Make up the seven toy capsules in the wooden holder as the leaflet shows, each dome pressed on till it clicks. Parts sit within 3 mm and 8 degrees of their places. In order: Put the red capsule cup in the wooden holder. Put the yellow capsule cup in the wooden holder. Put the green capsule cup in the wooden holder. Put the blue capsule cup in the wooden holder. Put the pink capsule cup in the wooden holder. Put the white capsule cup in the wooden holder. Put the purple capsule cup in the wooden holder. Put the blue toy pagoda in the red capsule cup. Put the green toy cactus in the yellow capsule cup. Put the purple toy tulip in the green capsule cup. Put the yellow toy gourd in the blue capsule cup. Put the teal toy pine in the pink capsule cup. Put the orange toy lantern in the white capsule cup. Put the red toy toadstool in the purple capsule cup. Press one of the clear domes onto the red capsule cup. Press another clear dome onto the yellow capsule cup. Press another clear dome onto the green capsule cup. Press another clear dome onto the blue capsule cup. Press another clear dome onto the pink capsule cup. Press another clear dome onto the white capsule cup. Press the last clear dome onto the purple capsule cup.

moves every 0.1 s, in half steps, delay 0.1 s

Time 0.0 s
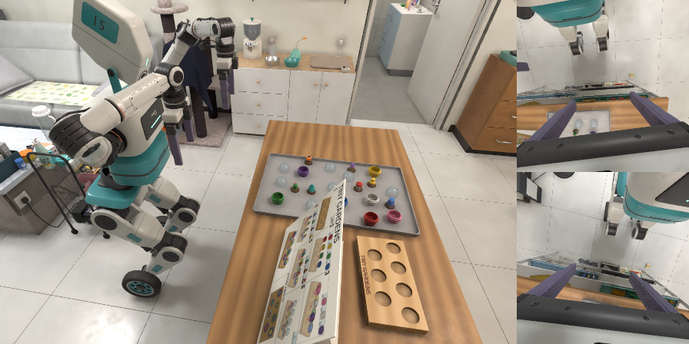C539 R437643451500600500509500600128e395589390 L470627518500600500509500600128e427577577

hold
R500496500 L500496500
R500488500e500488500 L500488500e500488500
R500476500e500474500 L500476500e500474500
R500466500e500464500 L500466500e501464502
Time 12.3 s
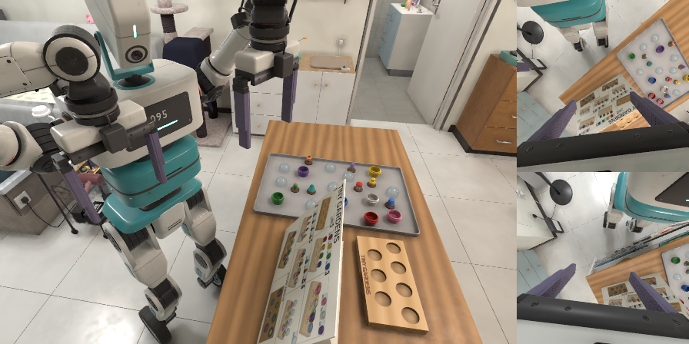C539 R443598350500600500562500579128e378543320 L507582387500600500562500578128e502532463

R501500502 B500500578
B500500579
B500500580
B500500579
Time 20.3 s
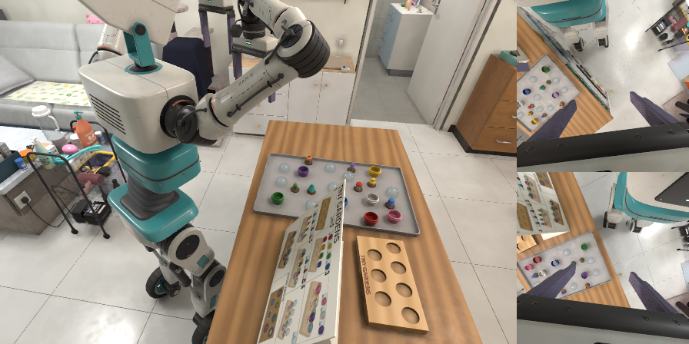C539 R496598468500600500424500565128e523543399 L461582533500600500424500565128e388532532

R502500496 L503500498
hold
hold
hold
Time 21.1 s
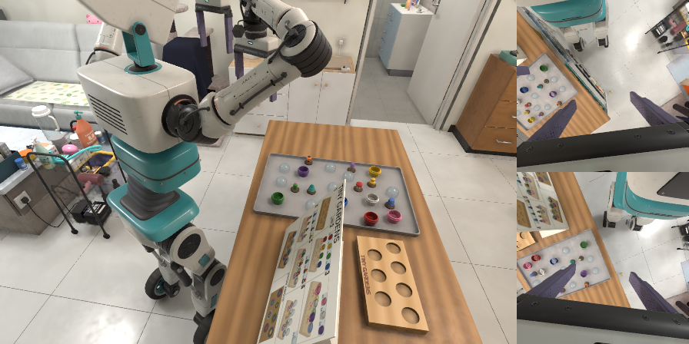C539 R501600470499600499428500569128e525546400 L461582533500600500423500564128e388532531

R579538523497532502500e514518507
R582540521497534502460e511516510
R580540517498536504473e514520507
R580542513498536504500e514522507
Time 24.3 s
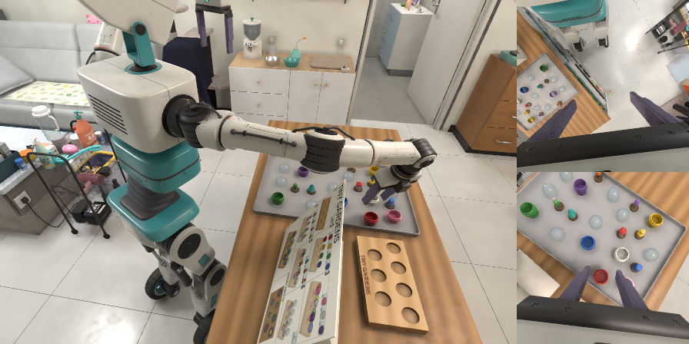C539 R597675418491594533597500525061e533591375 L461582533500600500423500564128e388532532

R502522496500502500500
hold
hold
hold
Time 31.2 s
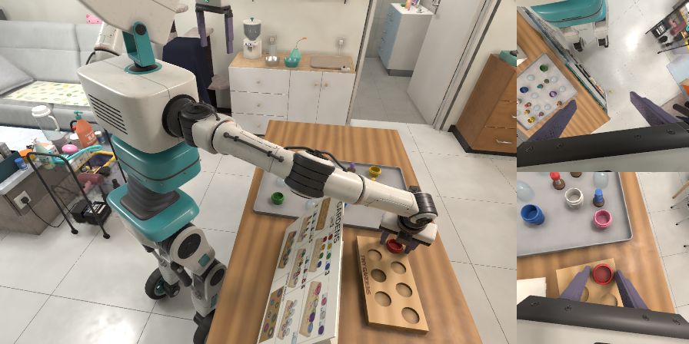C539 R606685386517594530587500452061e524594360 L461582533500600500423500564128e388532532

R506440542503508501500
R512456573503512498500
R518480593505518497500
R518496605505520497500
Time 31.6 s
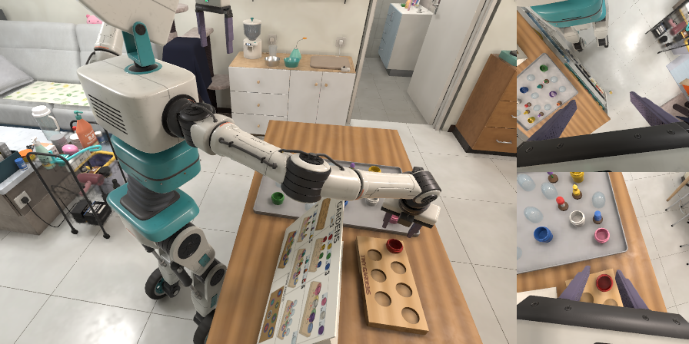C539 R607675398520593531584500445061e524593360 L461582533500600500423500564128e388532532

R519500607505520497500
R519500607506520494500
R518500605506520494500
R518500605504520495500
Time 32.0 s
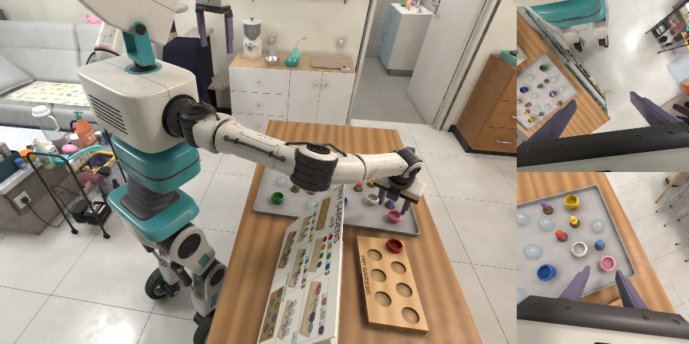C539 R611675421528591530574500433061e530593368 L461582533500600500423500564128e388532531

R519500607504520495500
R519500607506518494500e531492566
R520500604506520494500e528490570
R519498602504520495500e524494577
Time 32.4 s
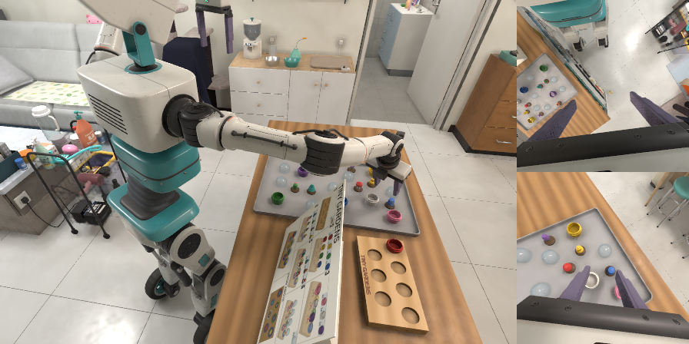C539 R615675445535589529564500423061e536591383 L461582533500600500423500564128e388531532

R518498605504520495500e520500587
R520498604503520493500e516500592
R519500602503520493500e511502598
R518508593503518493500e504506598
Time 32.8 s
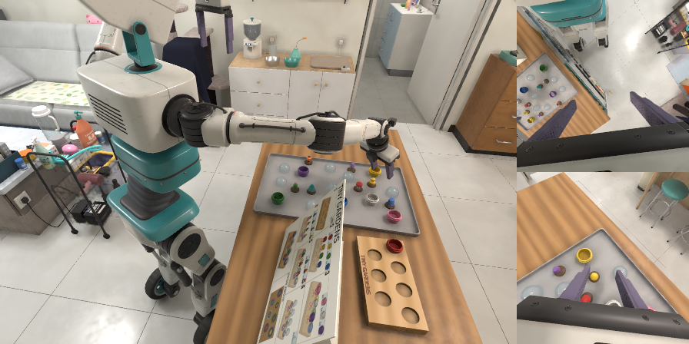C539 R619675468542587525551500414061e540591403 L461582534500600500423500564128e388532531

R513520580503516493500
R508530549502510496500
R504534521
R503520505
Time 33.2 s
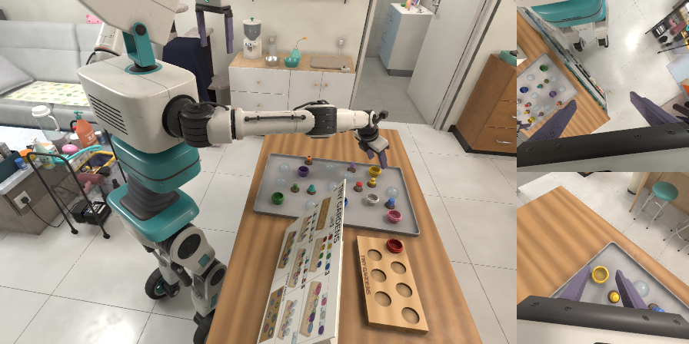C539 R622680482547585522543500410061e540596418 L461582534500600500423500564128e388532531

R502506499
hold
hold
R500500500
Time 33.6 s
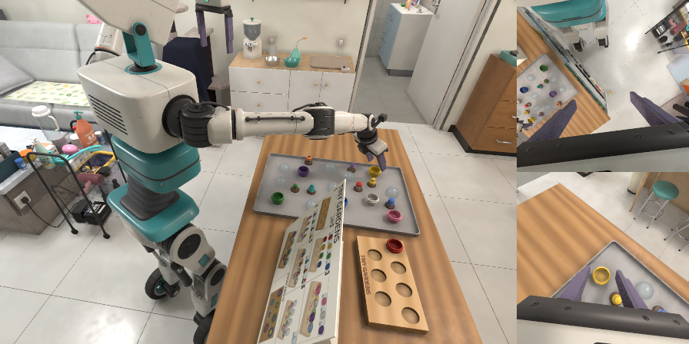C539 R622681482547585523543500410061e539597418 L461582533500600500423500564128e388532531

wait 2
R501512502
R502524503
R504534502501502497500
R503536501
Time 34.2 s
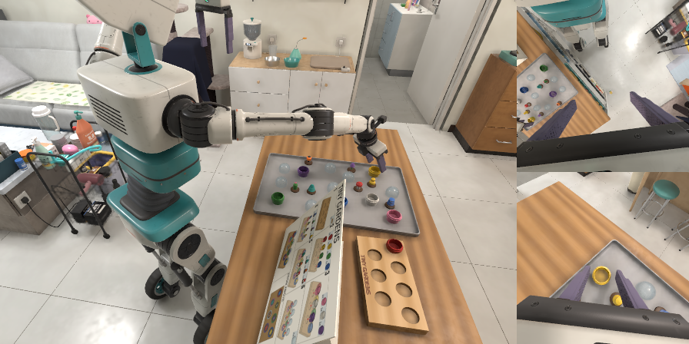C539 R622685483547585522543500410061e539600420 L461582533500600500423500564128e388532531

R499528498500500500500
R498516501
R500508500
hold
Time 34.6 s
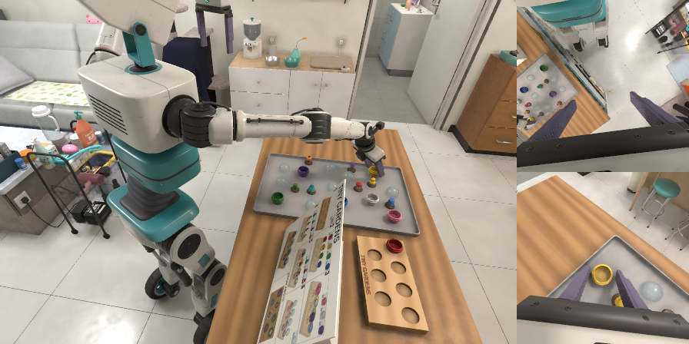C539 R622690483548585522542500409061e538602422 L461582533500600500423500564128e388532531

hold
R500500500500500500475
hold
hold
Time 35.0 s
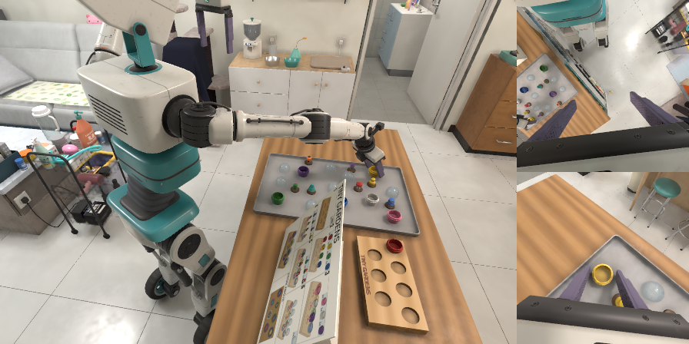C539 R622690483548585522542500409049e538603422 L461582533500600500423500564128e388532531

hold
hold
hold
R500482500
R499460498
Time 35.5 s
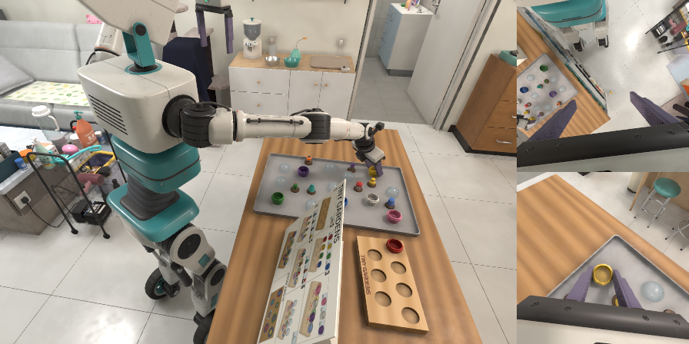C539 R622689483548585522542500409047e539602421 L461582534500600500423500564128e388532531

R500434493500504500500
R497418485500508500500
R494432458500520500500
R492458432500532500500
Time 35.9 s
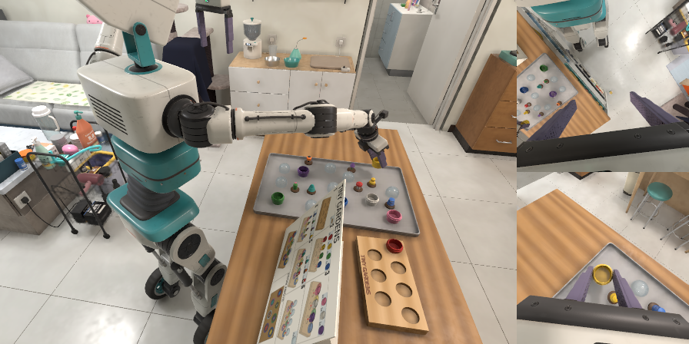C539 R622674478550584519535500406047e540591413 L461582534500600500423500564128e388532531

R490482418499538503500
R490496418499538503500e499496451
R490500418500538500500e500502455
R490502418500538500500e497494462
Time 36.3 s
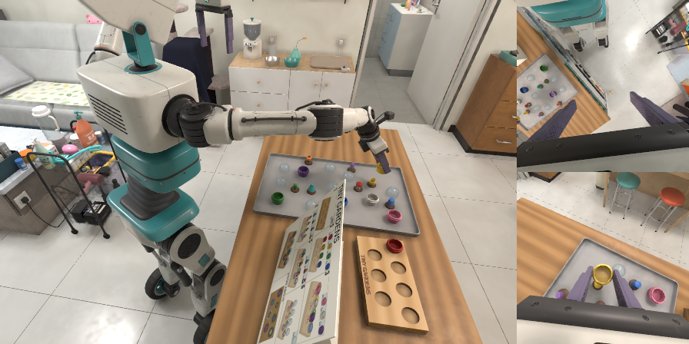C539 R620671460553585504507500400047e540588402 L461582533500600500423500564128e388532532

R488500419498538501500
R488500419498540501500
R486500419500540500500e496508464
R486500419500538500500e495512463
